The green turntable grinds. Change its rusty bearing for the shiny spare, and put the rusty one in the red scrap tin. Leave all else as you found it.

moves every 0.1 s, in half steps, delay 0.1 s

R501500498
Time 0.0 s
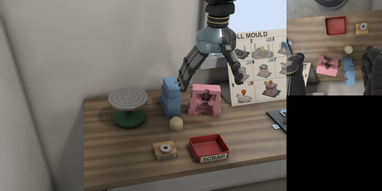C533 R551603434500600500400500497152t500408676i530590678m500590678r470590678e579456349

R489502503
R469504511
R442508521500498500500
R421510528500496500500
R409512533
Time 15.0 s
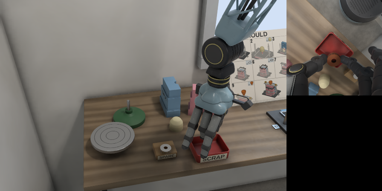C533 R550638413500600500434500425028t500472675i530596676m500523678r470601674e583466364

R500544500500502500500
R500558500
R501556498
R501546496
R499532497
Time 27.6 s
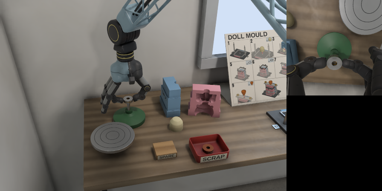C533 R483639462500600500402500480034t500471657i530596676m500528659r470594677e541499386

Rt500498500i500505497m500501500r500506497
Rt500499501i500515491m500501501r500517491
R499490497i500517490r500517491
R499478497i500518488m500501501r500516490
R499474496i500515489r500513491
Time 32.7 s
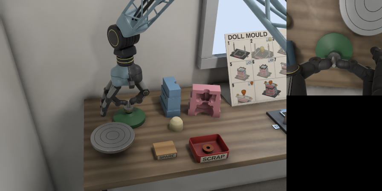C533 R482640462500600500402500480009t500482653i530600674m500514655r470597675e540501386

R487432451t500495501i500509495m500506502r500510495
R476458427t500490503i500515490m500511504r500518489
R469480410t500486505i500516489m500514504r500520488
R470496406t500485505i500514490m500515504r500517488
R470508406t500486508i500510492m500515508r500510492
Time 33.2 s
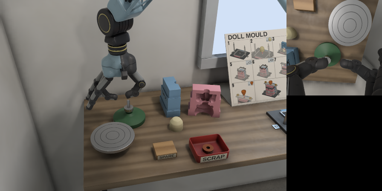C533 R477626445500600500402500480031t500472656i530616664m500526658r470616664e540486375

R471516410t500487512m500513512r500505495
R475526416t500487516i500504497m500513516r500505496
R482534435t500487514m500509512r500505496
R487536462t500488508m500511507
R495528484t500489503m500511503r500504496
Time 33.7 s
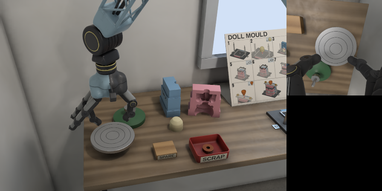C533 R471632425500600500402500480072t500451674i530625657m500546676r470622659e534481367

R500514494t500489500m500512501r500502498
Rt500489499m500512500
Rt500489500m500511500
Rt500489500m500512500
Rt500490500m500510500
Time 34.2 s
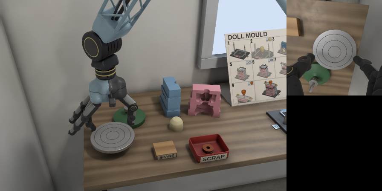C533 R470635424500600500402500480106t500435676i530625657m500564678r470625657e533482367

Rt500490500i500495504m500509500r500495504
Rt500486501i500485512m500512501r500485512
Rt500484501i500477516m500516500r500474517
Rt500487501i500474516m500510501r500471517
Ri500479511m500509499
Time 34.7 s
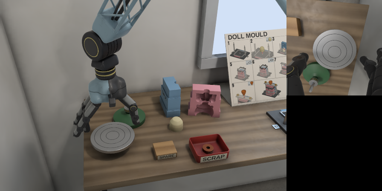C533 R470635424500600500402500480148t500414677i530603672m500585679r470601673e533482368

Rt500493498
Ri500494502m500504499
Rt500496499
R501504498
R499520497
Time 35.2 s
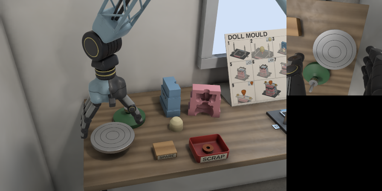C533 R470635424500600500402500480152t500407676i530590678m500590678r470591678e533482368

R499538497t500501500
R499546497
R501544498
R501538498
R499532497
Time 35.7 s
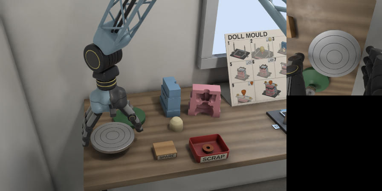C533 R470644424500600500402500480152t500408676i530590678m500591678r470591678e530487371

R499520496
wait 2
R501500498
Rt500502500i500498500m500498500r500498500
Rt500505500i500495500m500494500r500494500
Rt500508500i500492500m500491500r500491500
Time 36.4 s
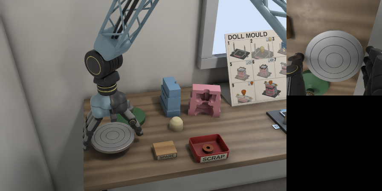C533 R470648424500600500402500480152t500408676i530590678m500590678r470591678e529490372

Rt500510500i500490500m500494500r500490500
Rt500503500i500496500m500501500r500495500
Rt500498500m500498501r500500499
Rt500511504i500496502m500490503r500495502
Rt500527506i500488503m500483504r500487503
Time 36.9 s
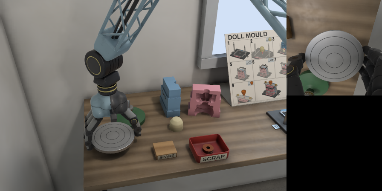C533 R470648424500600500402500480148t500414676i530580678m500585678r470580678e529490372

R501498498t500539506i500481504m500478504r500481504
R501484498t500536505i500484503m500477504
R501462503t500535504i500483503m500476504r500482503
R508438522i500484502
R517420544t500534504r500483503
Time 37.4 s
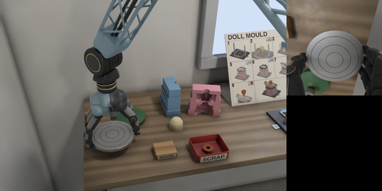C533 R470645424500600500402500480142t500418678i530577680m500583678r470578679e530488371

R525422565t500532504i500485502m500477504r500484503
R528432581t500531503m500478503r500485502
R530442586t500529503i500486502m500479503
R532448589t500529504i500487502r500486502
R531456589t500527504i500488502m500481504r500488502
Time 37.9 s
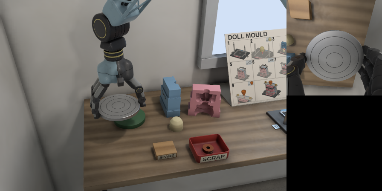C533 R476626442500600500402500480142t500417677i530577679m500583678r470577679e540484373

R529470584t500525504i500490502m500482504r500489502
R521494562t500524504i500491502m500483504r500490502
R514514534t500522504m500484503
R504514512i500491501r500491502
Rt500521504
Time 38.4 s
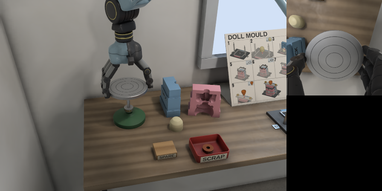C533 R483622461500600499402500480143t500417677i530577679m500583678r470577679e544491381

Ri500492501
hold
R501498496t500520504i500492502r500491502
R499506496t500519504r500492502
R499514497
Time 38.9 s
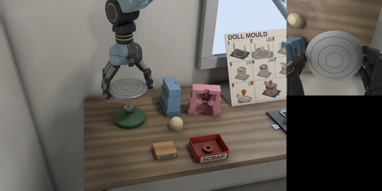C533 R483623462500600500402500480143t500417677i530577679m500583678r470578679e544491381

R499518497
R501516498
R501508496
hold
hold
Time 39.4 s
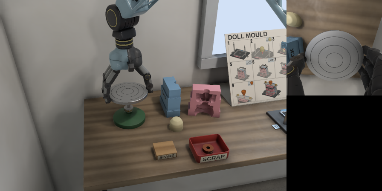C533 R483627462500600500402500480143t500417677i530577679m500583678r470578679e543493382

hold
hold
R501512496
R501526496
R501530498
R499520497
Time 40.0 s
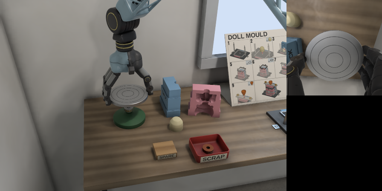C533 R483631462500600500402500480143t500417677i530577679m500583678r470578679e543495383

hold
R501500498
hold
hold
R501504498t500510503i500496501m500492502r500496501
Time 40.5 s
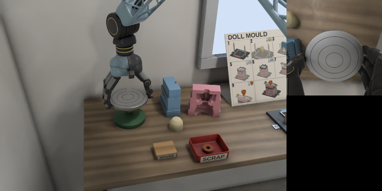C533 R483633462500600500402500480143t500416677i530577679m500583678r470578679e542497384

Rt500499500i500499500m500499500r500499500
Ri500501500m500501500r500501500
hold
Rt500500501i500501500m500501500r500501500
Ri500501500m500501500r500501500
Rt500496500i500506500m500505500r500506500
Rt500492499i500506501m500506501r500508500
Rt500493499i500510500m500504501r500509500
Rt500497499i500506499r500505499
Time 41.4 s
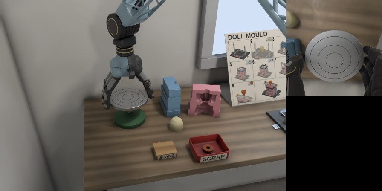C533 R483634462500600500402500480152t500408676i530586679m500591677r470586679e542497384

hold
Rt500501500
R501490496r500501500
R501474496
R501450498
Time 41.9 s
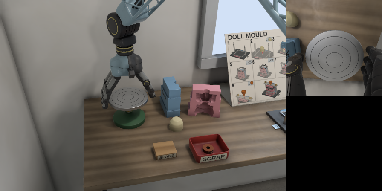C533 R483632462500600500402500480152t500407676i530590678m500591678r470590678e542496384

R499430496
R504418487
R511412472
R521418456
R529436440
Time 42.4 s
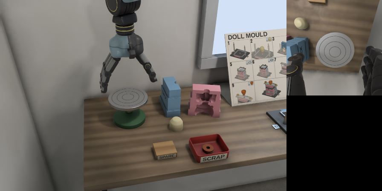C533 R484612458500600501402500480152t500407676i530590678m500591678r470591678e546485377

R529458438
R523476451
R515490469
R507498485
hold
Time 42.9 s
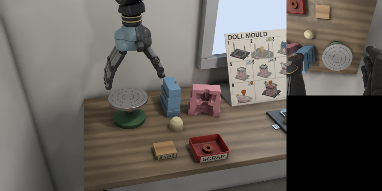C533 R490604446500600501402500480152t500407676i530590678m500591678r470591678e552472366

hold
hold
hold
hold
hold
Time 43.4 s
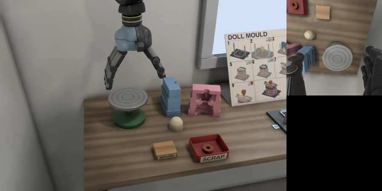C533 R491604446500600500402500480152t500407676i530590678m500591678r470591678e552472366

hold
hold
hold
hold
